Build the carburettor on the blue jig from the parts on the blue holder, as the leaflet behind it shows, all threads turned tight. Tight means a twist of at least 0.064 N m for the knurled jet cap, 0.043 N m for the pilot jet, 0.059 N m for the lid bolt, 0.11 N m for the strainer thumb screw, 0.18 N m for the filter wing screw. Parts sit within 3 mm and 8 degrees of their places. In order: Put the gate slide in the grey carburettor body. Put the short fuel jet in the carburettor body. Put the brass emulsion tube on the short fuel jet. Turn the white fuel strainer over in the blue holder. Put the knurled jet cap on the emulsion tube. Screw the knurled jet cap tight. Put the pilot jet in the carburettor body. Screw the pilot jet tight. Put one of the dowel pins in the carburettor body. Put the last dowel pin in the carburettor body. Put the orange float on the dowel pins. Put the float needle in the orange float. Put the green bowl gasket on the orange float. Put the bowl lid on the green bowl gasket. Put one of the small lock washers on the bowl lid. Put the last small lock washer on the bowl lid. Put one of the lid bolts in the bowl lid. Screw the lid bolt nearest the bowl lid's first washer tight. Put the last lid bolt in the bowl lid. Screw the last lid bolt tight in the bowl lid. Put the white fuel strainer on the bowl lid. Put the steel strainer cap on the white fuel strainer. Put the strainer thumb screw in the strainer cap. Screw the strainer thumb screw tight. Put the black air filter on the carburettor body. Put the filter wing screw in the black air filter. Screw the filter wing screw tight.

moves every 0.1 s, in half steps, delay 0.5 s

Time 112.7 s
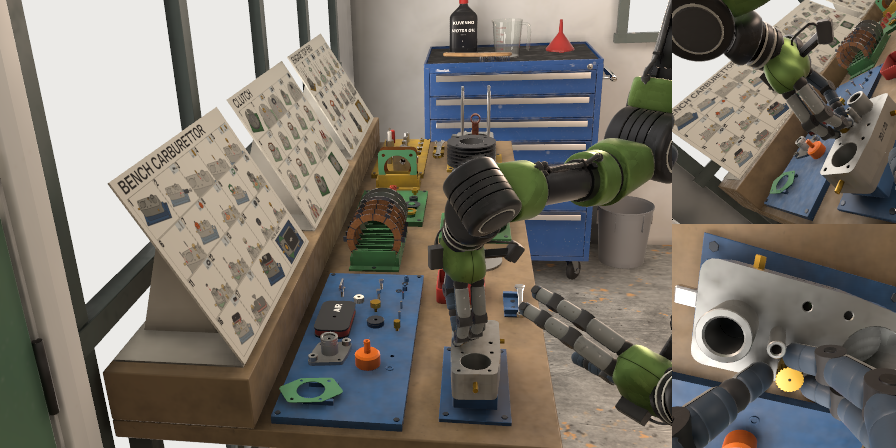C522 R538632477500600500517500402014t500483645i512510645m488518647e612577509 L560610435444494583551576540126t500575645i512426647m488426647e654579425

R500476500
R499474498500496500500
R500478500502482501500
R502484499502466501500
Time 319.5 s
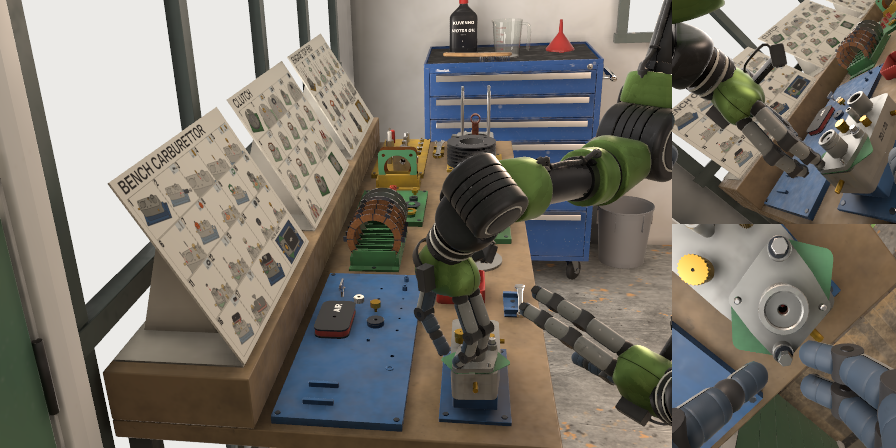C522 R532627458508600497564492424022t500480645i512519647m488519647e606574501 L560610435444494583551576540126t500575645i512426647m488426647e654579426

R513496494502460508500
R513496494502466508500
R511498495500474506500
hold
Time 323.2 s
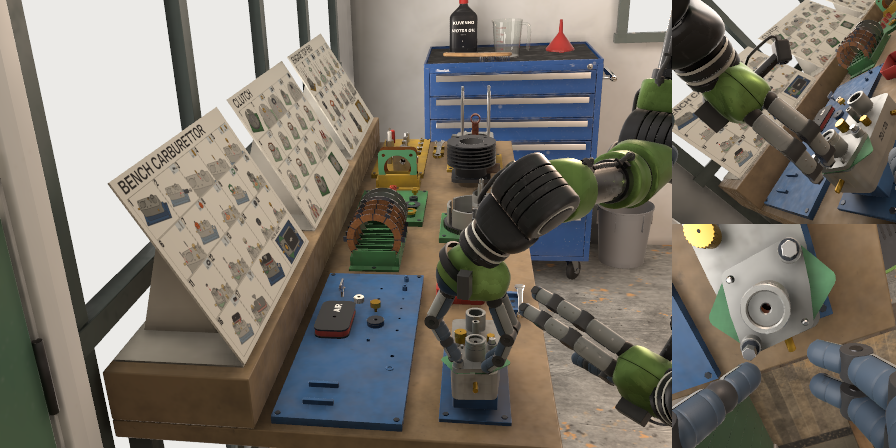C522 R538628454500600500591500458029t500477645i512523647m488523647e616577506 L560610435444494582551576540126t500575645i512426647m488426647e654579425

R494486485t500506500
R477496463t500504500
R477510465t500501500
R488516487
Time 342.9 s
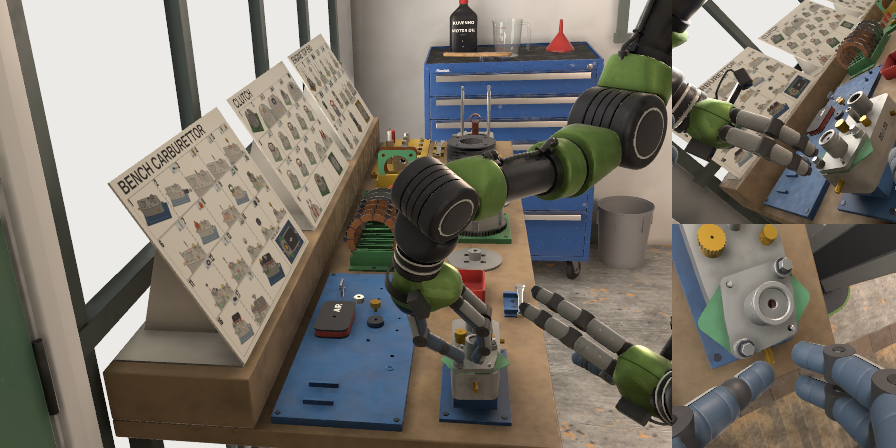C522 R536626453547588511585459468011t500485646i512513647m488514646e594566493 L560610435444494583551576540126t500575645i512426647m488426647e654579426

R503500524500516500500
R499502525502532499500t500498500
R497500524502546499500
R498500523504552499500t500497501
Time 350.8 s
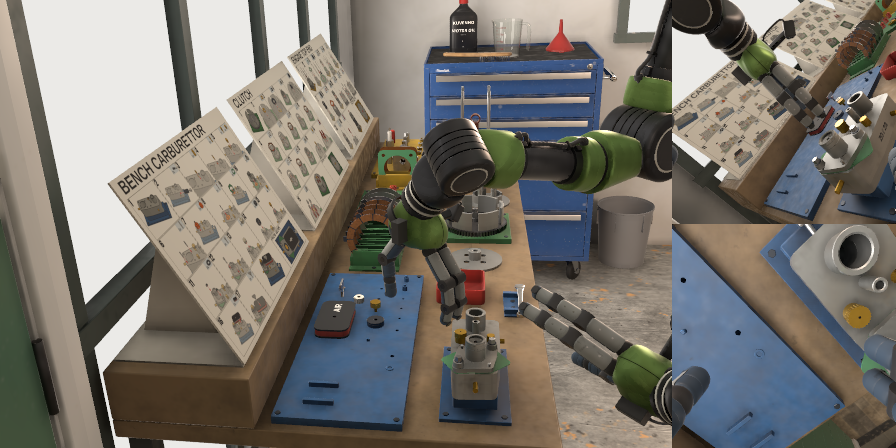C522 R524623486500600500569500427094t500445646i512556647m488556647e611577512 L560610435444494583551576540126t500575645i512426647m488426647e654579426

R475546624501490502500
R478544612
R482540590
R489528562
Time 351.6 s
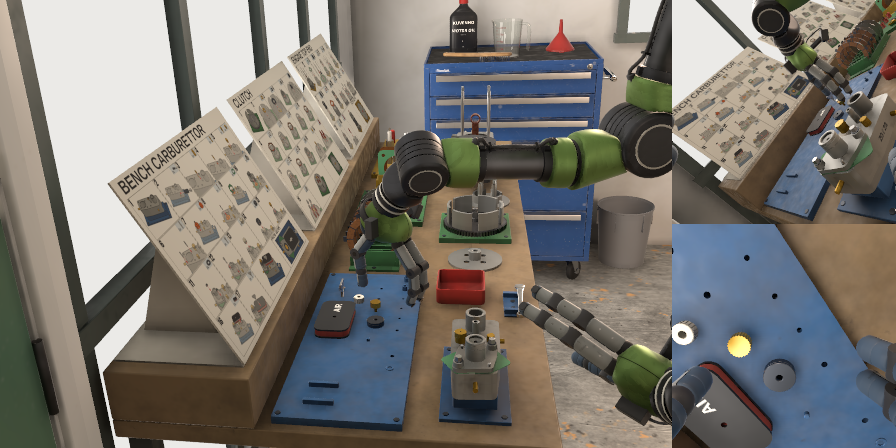C522 R514638525500600500576499435090t500446646i512552647m488553647e614579522 L560610435444494583551576540126t500575645i512426647m488426647e654579426

hold
hold
hold
hold
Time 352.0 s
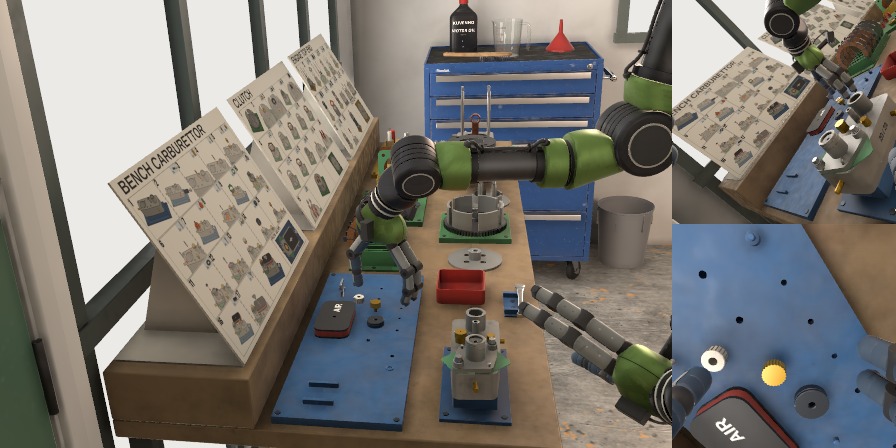C522 R514640530500600500576500436090t500446646i512552647m488553647e613579523 L560610435444494583551576540126t500575645i512426647m488426647e654579426

R501498498
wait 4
R501510502
R501518502
R501524502
R502520499
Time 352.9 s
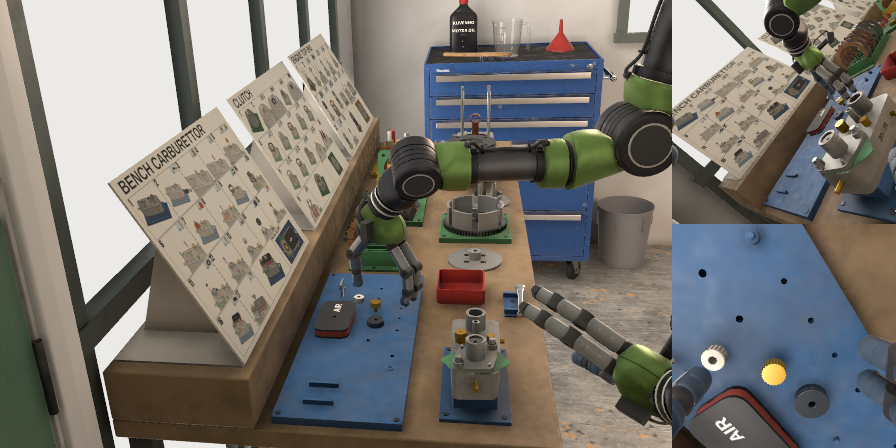C522 R513640529500600500576500435090t500446646i512552647m488553647e613579523 L560610435444494583551576540126t500575645i512426647m488426647e654579426

R502516499
R502510499
hold
hold
hold
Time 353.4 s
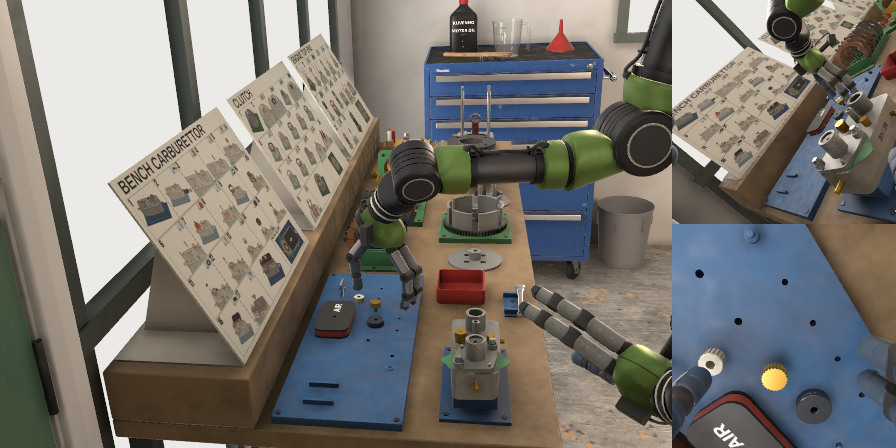C522 R513642530500600500576500435090t500446646i512552647m488553647e613579523 L560610435444494583551576540126t500575645i512426647m488426647e654579426

hold
R502500499
hold
R502502499
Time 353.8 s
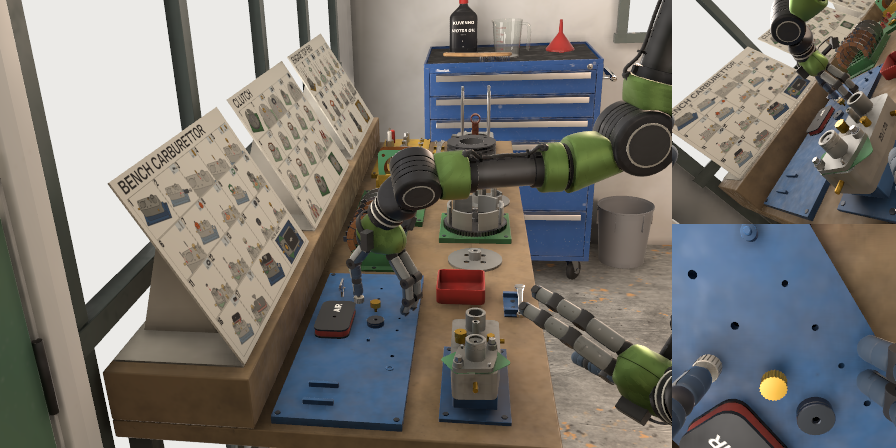C522 R513645530500600500576500435090t500446646i512552647m488553647e613579523 L560610435444494583551576540126t500575645i512426647m488426647e654579426

hold
R505502503
R508502506
R513502511
R519502515t500501500
R523500516
R524500518499500498500
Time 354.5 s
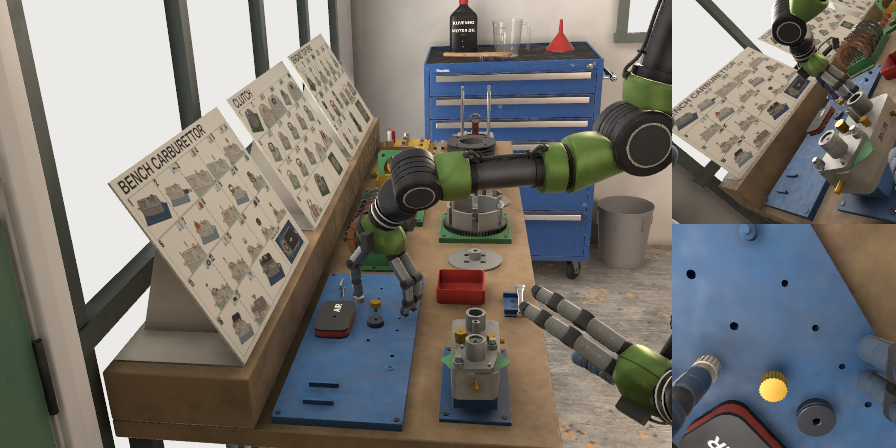C522 R513645530500600500576500435090t500446646i512552647m488553647e613579523 L560610435444494583551576540126t500575645i512426647m488426647e654579426

R524502518
R524502518
R521502515
R515500510t500501500
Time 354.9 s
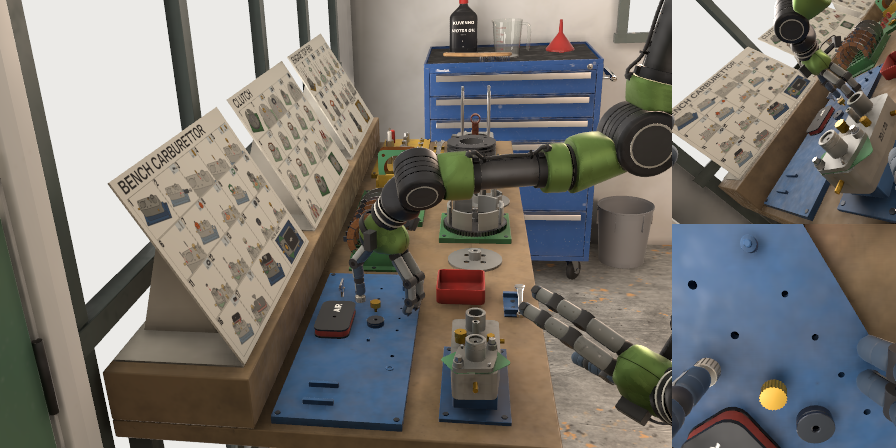C522 R515645531499600500576501436090t500445646i512552647m488553647e614579523 L560610435444494583551576540126t500575645i512426647m488426647e654579426

hold
hold
Rt500501500
hold
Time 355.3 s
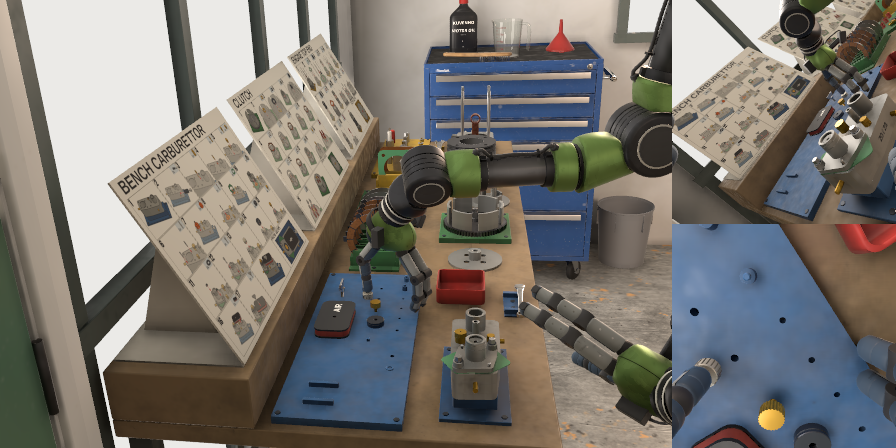C522 R518645534500600500577501436090t500445645i512552647m488553647e617580524 L560610435444494583551576540126t500575645i512426647m488426647e654579426

hold
hold
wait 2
R502494499
R502490499
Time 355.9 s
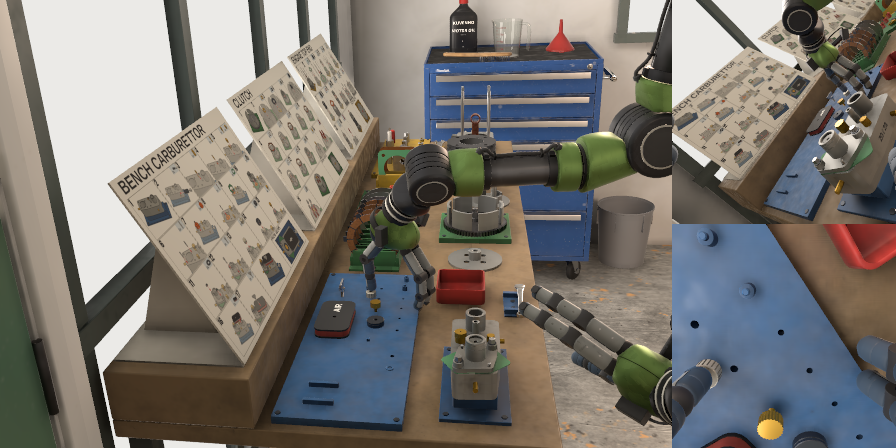C522 R519645535500600500577500436089t500446645i512552647m488553647e619580524 L560610435444494583551576540126t500575645i512426647m488426647e654579426

R502482499
R501476502t500505500i500496500m500496500
R499478502t500512495i500488495m500488496
R497484505t500512494m500488495
R492488509500502500500t500514488i500487489m500487490
R487492512500504500500t500513487i500487487m500487486
R485494515500506500500t500512490i500488489m500488489
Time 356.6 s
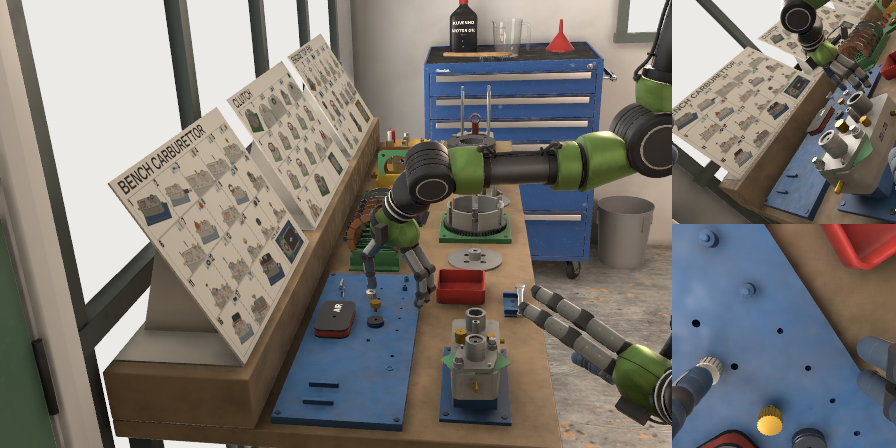C522 R519644535500600500577500436089t500447645i512552647m488553647e619580524 L560610435444494583551576540126t500575645i512426647m488426647e654579426

R484496515500506500500t500511495i500489495m500490494
R484500515500506500500t500509498i500491498m500491498
R484500515500506500500t500505500i500495500m500495500
R484500515500506500500t500505500i500495500m500495500
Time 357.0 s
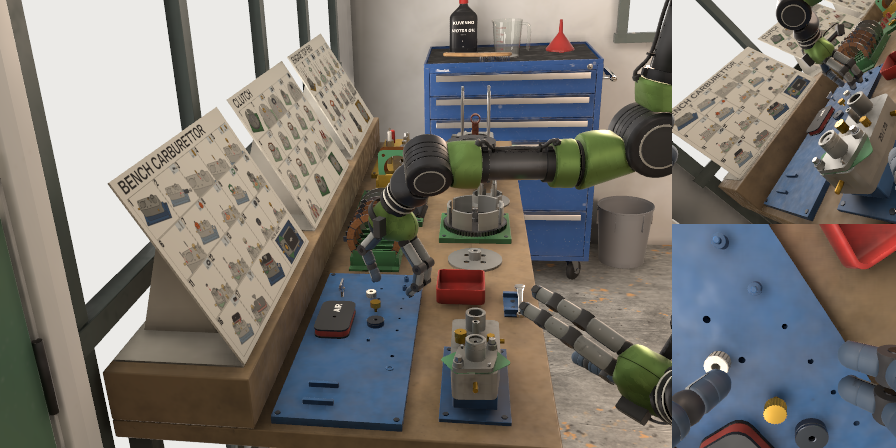C522 R519641535500600500576500435058t500462637i512537639m488538639e618580524 L560610435444494583551576540126t500575645i512426647m488426647e654579426

R484502517500506500500t500502499i500499499m500499499
R484504517500506500500t500507497i500495498m500495498
R484504515500506500500t500502499i500498499m500498499
R484504515500506500500t500506498i500495499m500495499
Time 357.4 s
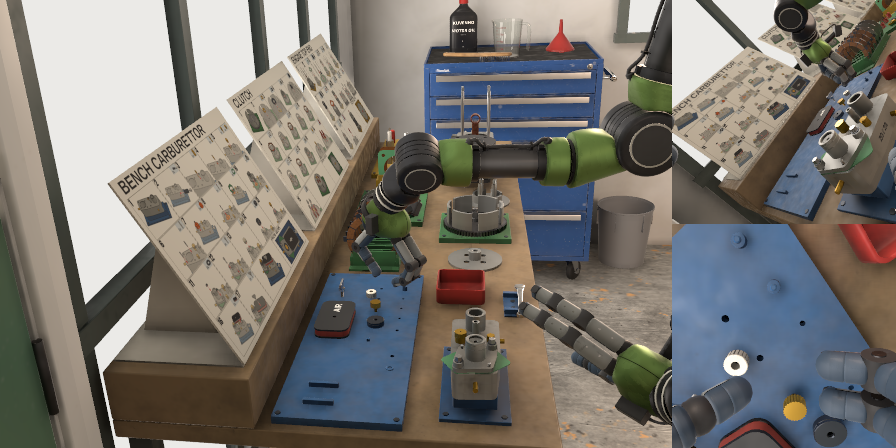C522 R515641538500600500574500433031t500476629i512524631m488524631e614579525 L560610435444494583551576540126t500575645i512426647m488426647e654579426

R484504515500506500500t500500501i500500501m500500501
R485506515t500503499i500498500m500497500
R485508513501504502500t500497502i500501501m500501501
R490510509
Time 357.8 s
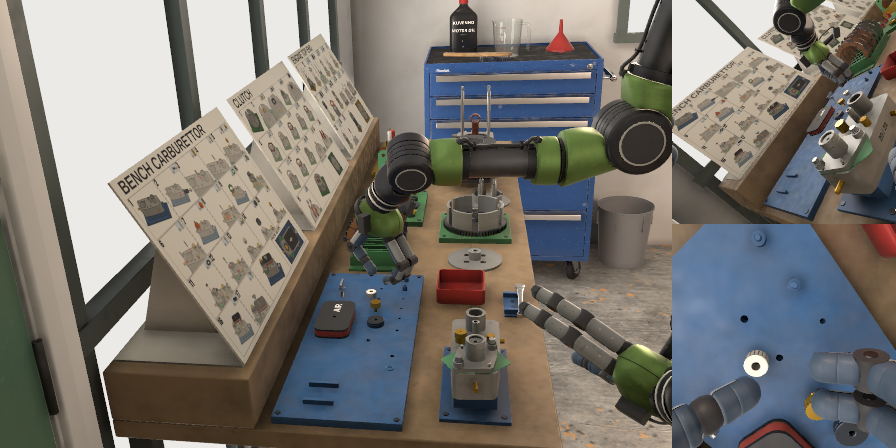C522 R513641540501600500572499430024t500480628i512521630m488521630e612578525 L560610435444494583551576540126t500575645i512426647m488426647e654579426

R493510506m500501501
hold
R501502502
hold
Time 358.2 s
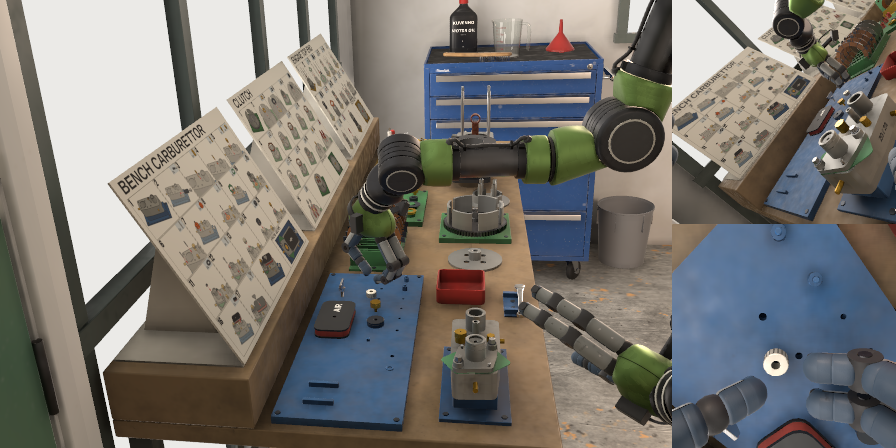C522 R510642543501600500570499428019t500482628i512518630m488519630e608577526 L560610435444494583551576540126t500575645i512426647m488426647e654579426

hold
R499514498
R499528496
R499536496
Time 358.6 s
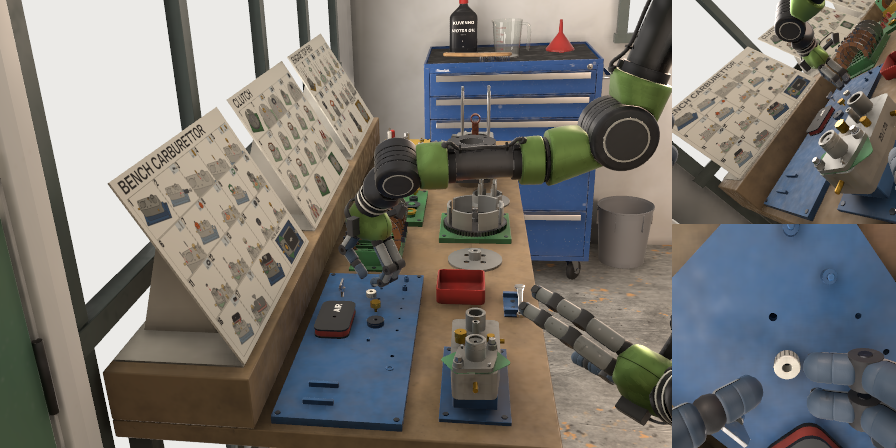C522 R509644544500600500569500428023t500480629i512519630m488520631e607577526 L560610435444494583551576540126t500575645i512426647m488426647e654579426

R499534496
R501526498
R502520499
hold
hold
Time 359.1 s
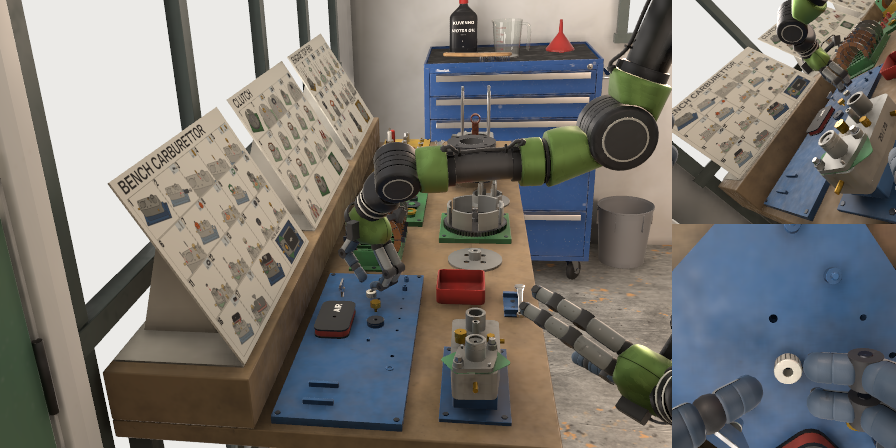C522 R509647543500600500569500428023t500480629i512519630m488520631e606577526 L560610435444494583551576540126t500575645i512426647m488426647e654579426

hold
hold
Rt500505500i500495500m500495500
hold
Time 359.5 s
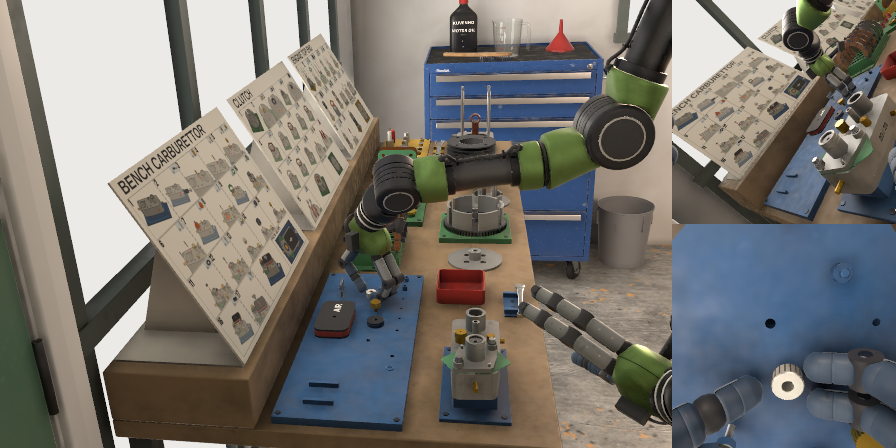C522 R508651543500600500569500428023t500480629i512519630m488520631e605576526 L560610435444494583551576540126t500575645i512426647m488426647e654579426

Rm500495500
Rt500504501i500495501m500495500
Rt500504501i500495501m500495500
Rt500504501i500495500m500495500
Rt500501500i500499499m500499499
Rt500502498i500498498m500498498
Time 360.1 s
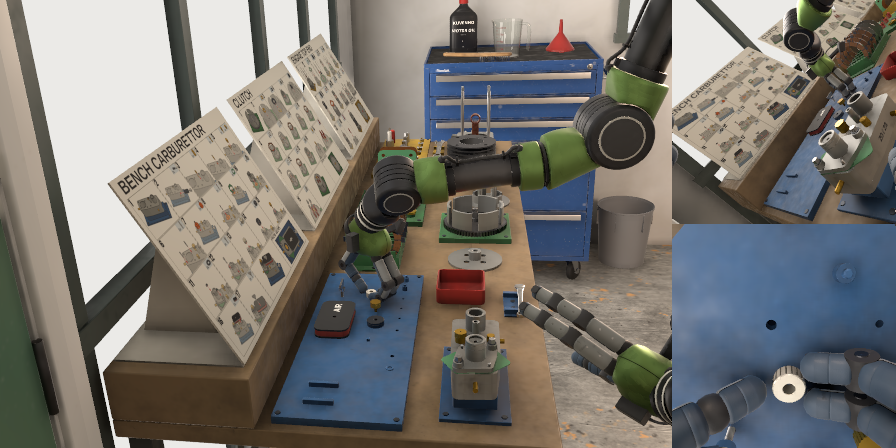C522 R508651543500600500569500428016t500483629i512516630m488517631e605576526 L560610435444494583551576540126t500575645i512426647m488426647e654579426

R502500499
R502492499
R502484499
R502474499
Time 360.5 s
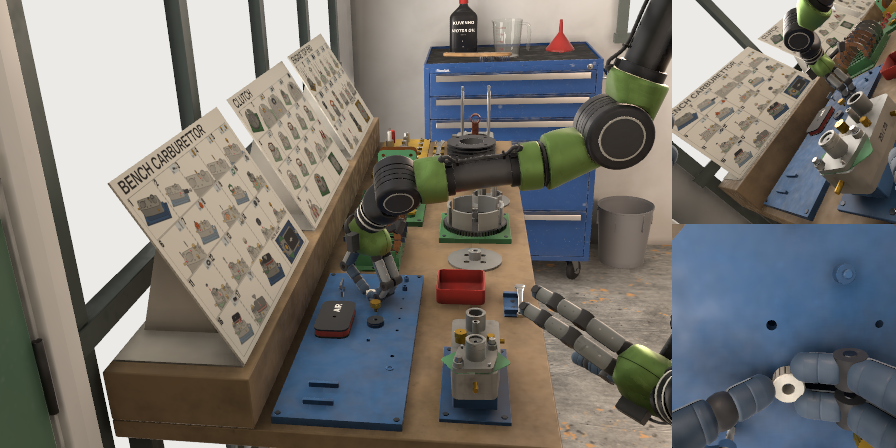C522 R508651543500600500569500428009t500487630i512512632m488512631e605576526 L560610435444494583551576540126t500575645i512426647m488426647e654579426

R502476499
R502482499
hold
hold
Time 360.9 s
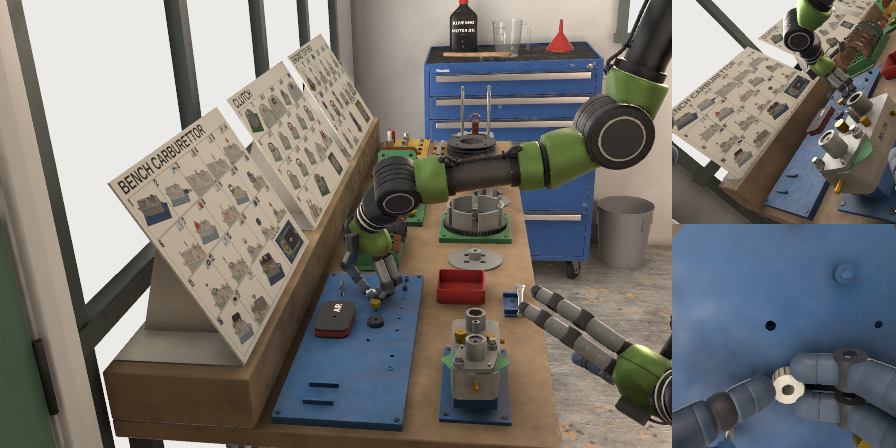C522 R508651543500600500569500428008t500487629i512512631m488512631e605576526 L560610435444494583551576540126t500575645i512426647m488426647e654579426

hold
hold
R509488481
R519478457
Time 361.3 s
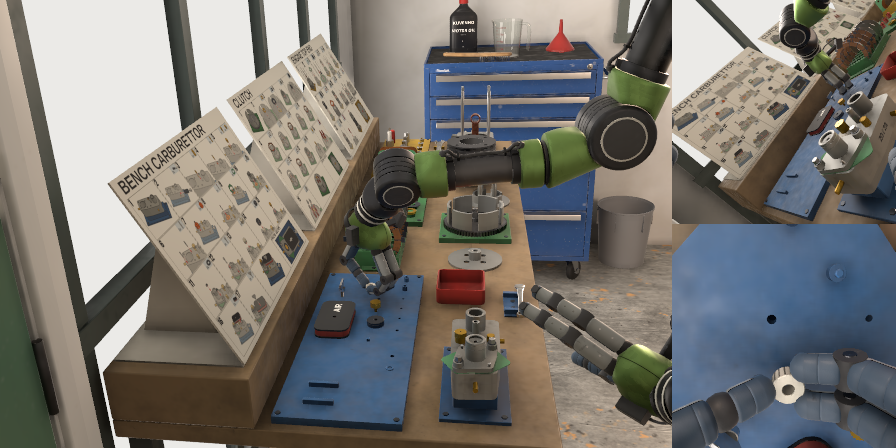C522 R508648543500600500569500428008t500487629i512512631m488512631e606577526 L560610435444494583551576540126t500575645i512426647m488426647e654579426

R532466424500498500500
R542460400499496498500
R548458384498494499500
R550458377497494497500
R553458372497494497500
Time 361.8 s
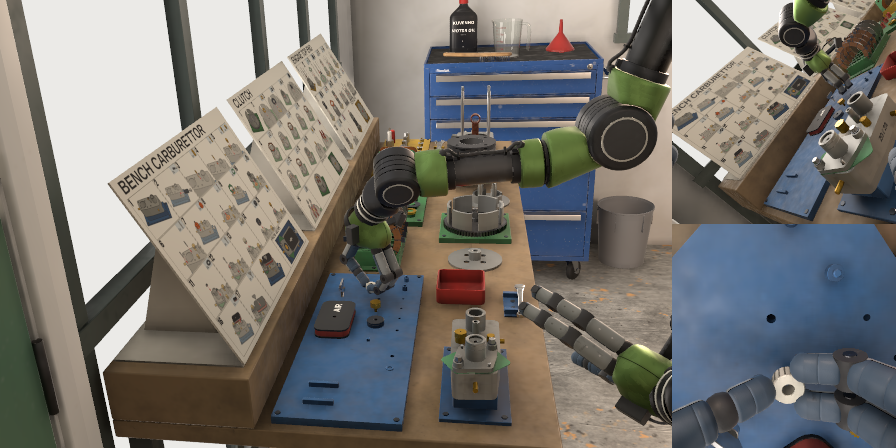C522 R509647543500600500569500428008t500487629i512512631m488512631e606577526 L560610435444494583551576540126t500575645i512426647m488426647e654579426

R553458372497494497500
R553460372497494497500
R553460372497494497500
R553462372497494497500
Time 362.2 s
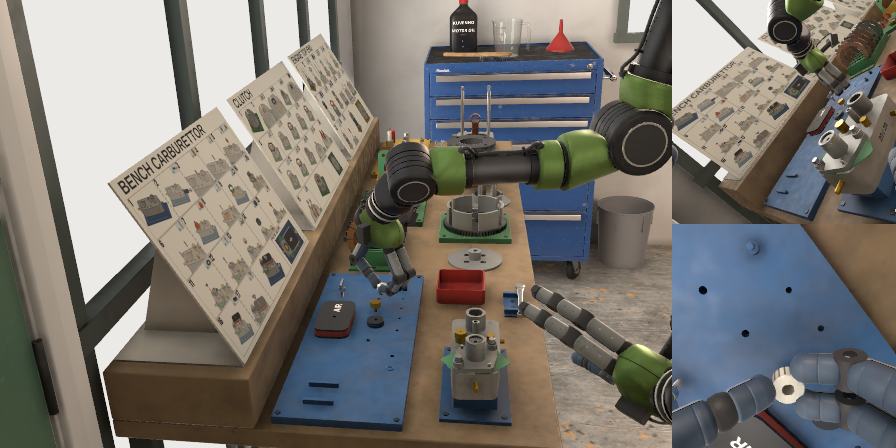C522 R514642529500600500570500429008t500487629i512512631m488512631e612578523 L560610435444494583551576540126t500575645i512426647m488426647e654579426

R553462372497494497500
R552462370497494497500
R552464370497494497500
R552464370
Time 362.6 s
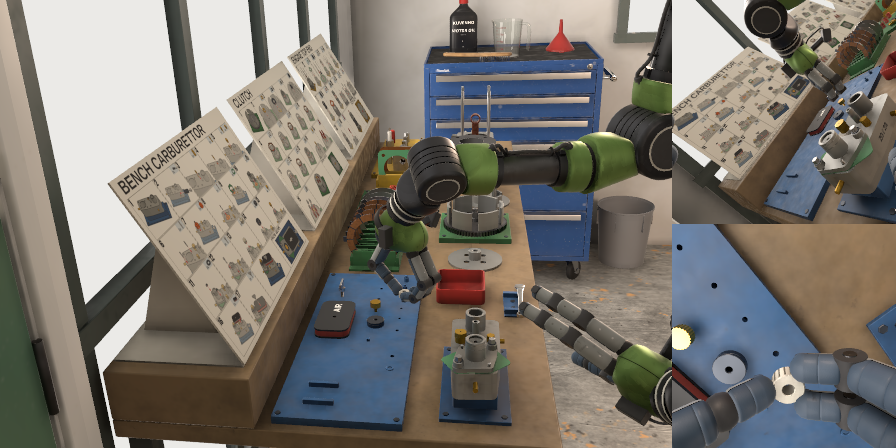C522 R522635510501600499573498431008t500487629i512512631m488512631e617579520 L560610435444494583551576540126t500575645i512426647m488426647e654579426

R551468375497496497500
R544476394
R534484417
R523492450
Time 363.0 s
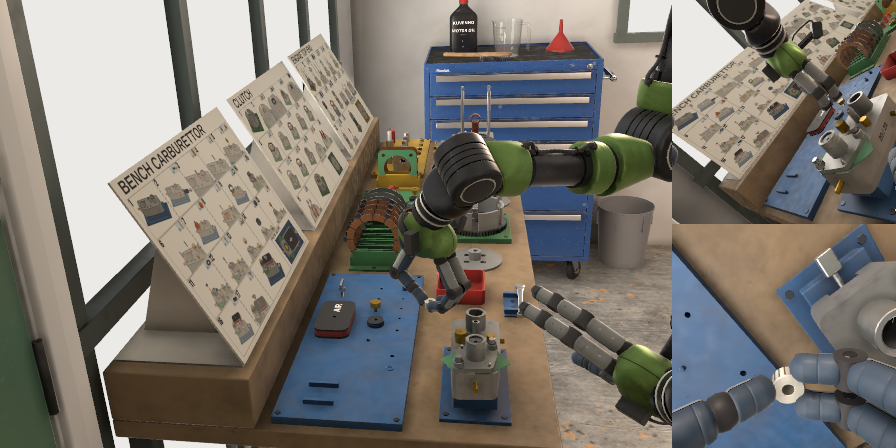C522 R530630490503600498575497434008t500487629i512512631m488512631e619580517 L560610435444494583551576540126t500575645i512426647m488426647e654579426

R513496473
hold
hold
hold
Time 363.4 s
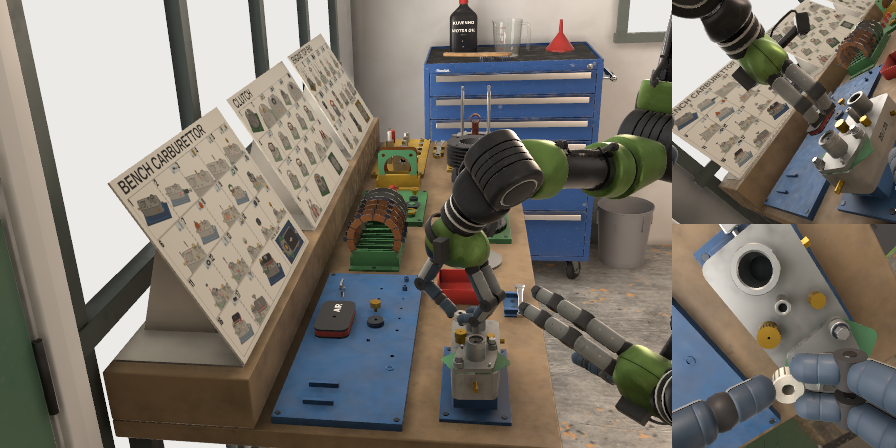C522 R538625470504600497576495435008t500487629i512512631m488512631e618579512 L560610435444494583551576540126t500575645i512426647m488426647e654579426

hold
hold
hold
R501498504
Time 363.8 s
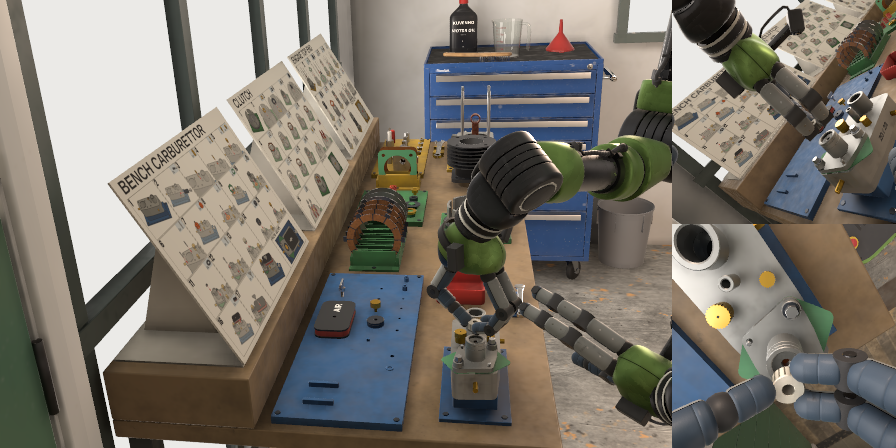C522 R540624464504600497576495435008t500487629i512512631m488512631e617578509 L560610435444494583551576540126t500575645i512426647m488426647e654579426

hold
hold
R502500501
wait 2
R502508501
R502516501
R502518501
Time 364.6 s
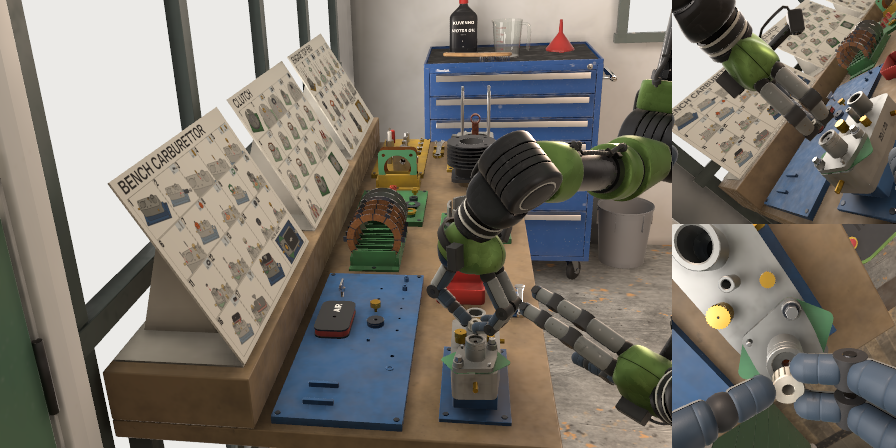C522 R540624464505600497576494436008t500487629i512512631m488512631e617578509 L560610435444494583551576540126t500575645i512426647m488426647e654579425

R502514501
R502510501
R502508501
hold
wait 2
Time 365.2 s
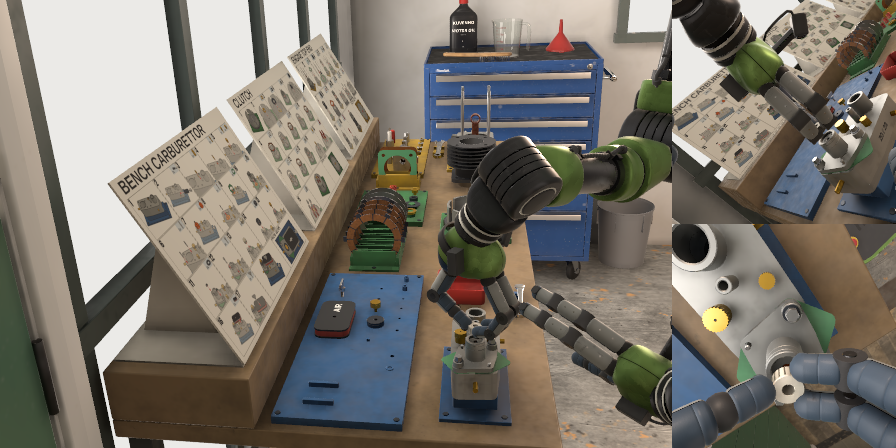C522 R540626464505600497576494436008t500487629i512512631m488512631e617578510 L560610435444494583551576540126t500575645i512426647m488426647e654579426

hold
Rt500501500m500499500
Rt500501500i500499500m500499500
Rt500498500i500502500m500502500
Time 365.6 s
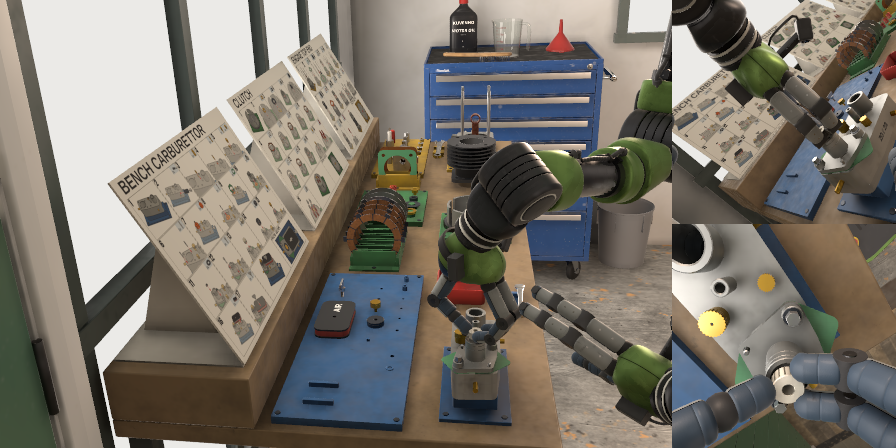C522 R540628464505600497576494436008t500487629i512512631m488512631e617578510 L560610435444494583551576540126t500575645i512426647m488426647e654579426

Rt500497500i500503500m500503500
Rt500496500i500505500m500505500
Rt500496500
Ri500504500
Ri500502500
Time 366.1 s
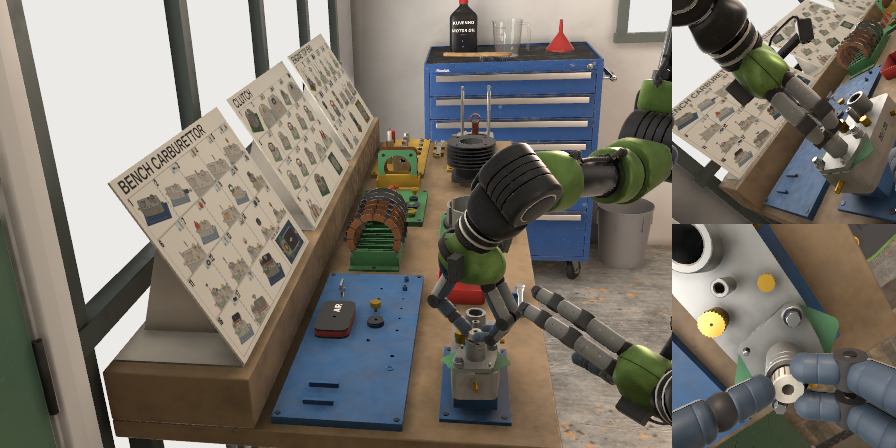C522 R540628464505600497576494436009t500486629i512512631m488513631e617578510 L560610435444494583551576540126t500575645i512426647m488426647e654579426

R502496501
R502488501
R496480509t500492501i500508500m500508500
R488470524501502502500
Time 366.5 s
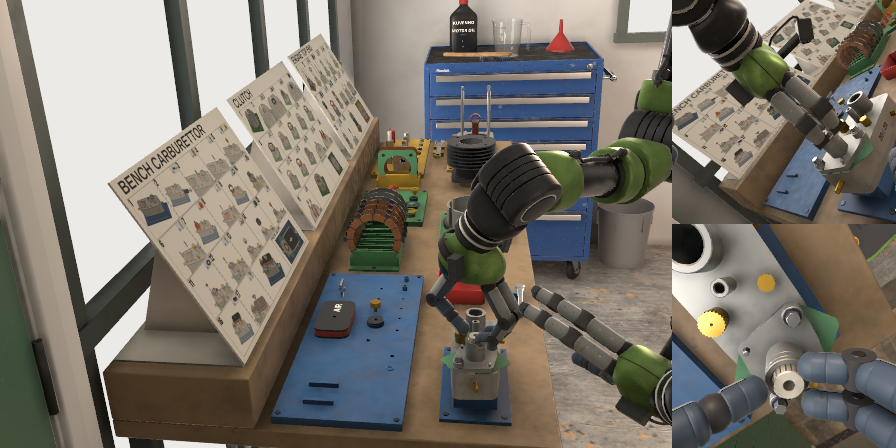C522 R540628464505600497576494436018t500482629i512517631m488517631e617578510 L560610435444494583551576540126t500575645i512426647m488426647e654579426

R473474550501508502500t500493500
R457488581502516501500
R443506606502524501500
R436522618503530503500
R433534621503532503500
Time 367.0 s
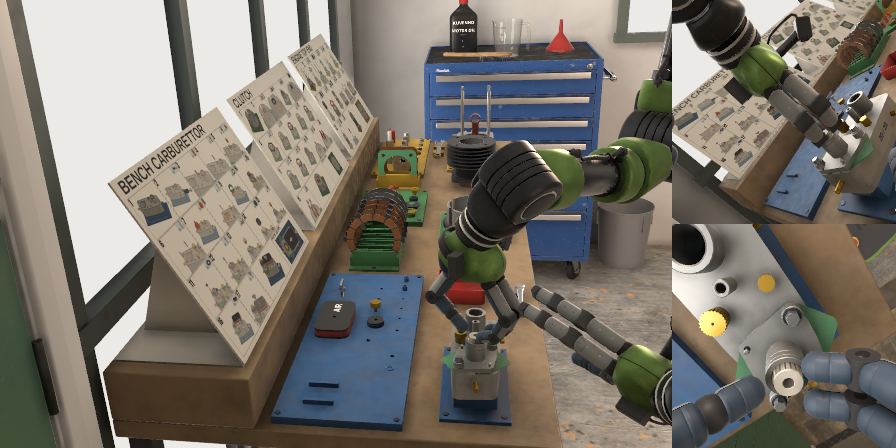C522 R540627464505600497576494436022t500480629i512519631m488519631e617578510 L560610435444494583551576540126t500575645i512426647m488426647e654579426

R433542621505532503500
R435548621505532503500
R437552620506532505500
R436554618504530505500
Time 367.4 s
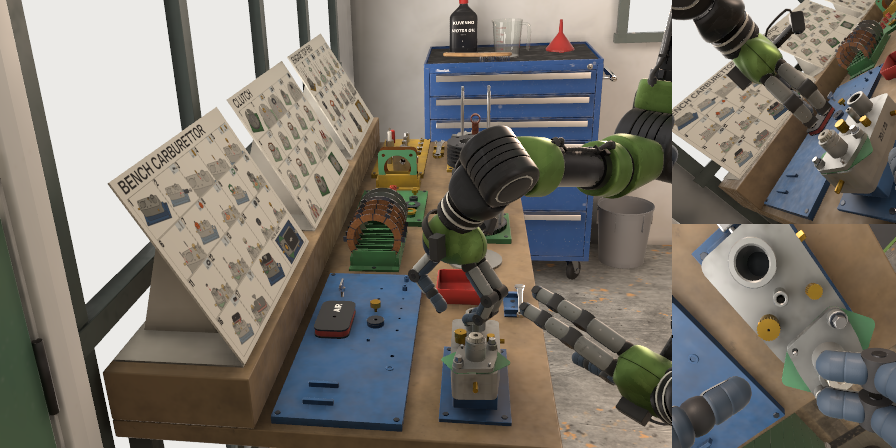C522 R535624474504600497572495431035t500473629i512526631m488525631e616578512 L560610435444494583551576540126t500575645i512426647m488426647e654579426

R436558616504526505500
R443556606503520503500
R456550586
R471536558501508502500
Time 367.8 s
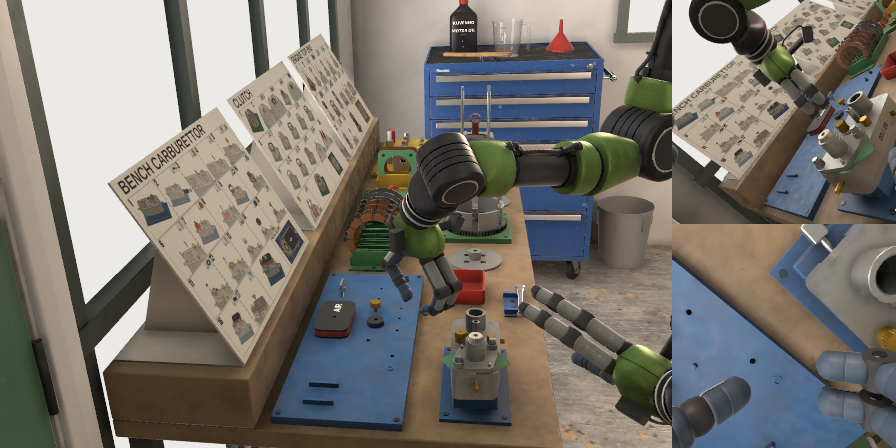C522 R524630493503600498559497419035t500473629i512526631m488526631e612578514 L560610435444494583551576540126t500575645i512426647m488426647e654579426

R486520531
R494508514
hold
hold
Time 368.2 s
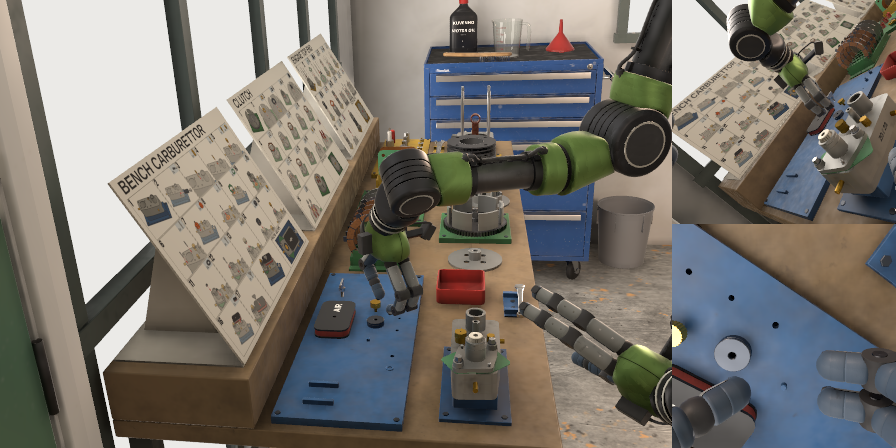C522 R513639510501600499546499411035t500473629i512526631m488526631e605576517 L560610435444494583551576540126t500575645i512426647m488426647e654579426

hold
R502514499
R501528498
R501536498
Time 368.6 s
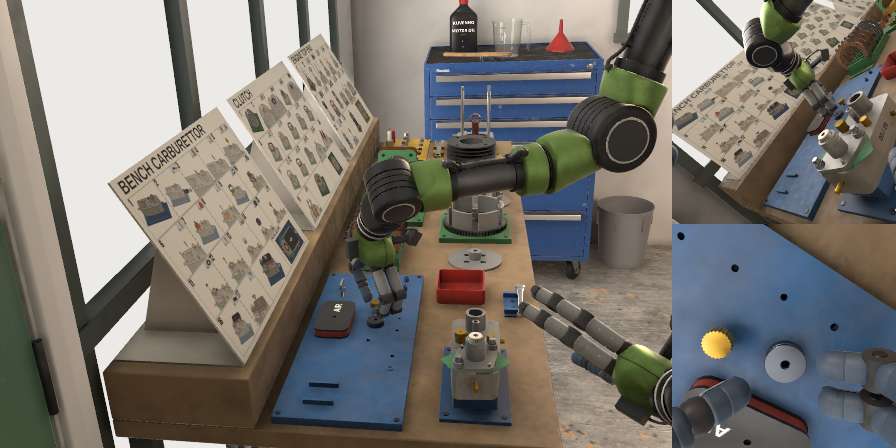C522 R509644518500600499543499410035t500473629i512526631m488526631e601575518 L560610435444494583551576540126t500575645i512426647m488426647e654579426

R501536498
R502528499
R502520499
hold
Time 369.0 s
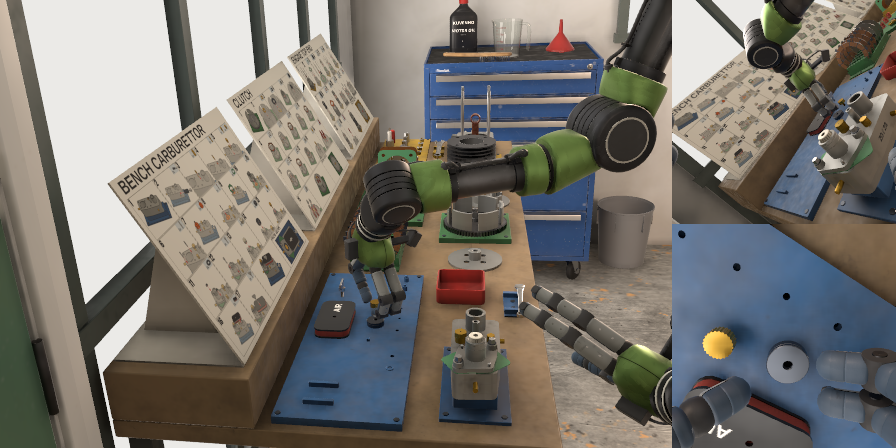C522 R509645518500600500543500410035t500473629i512526631m488526631e601575518 L560610435444494583551576540126t500575645i512426647m488426647e654579426

hold
hold
Rt500504501i500495500m500495500
hold
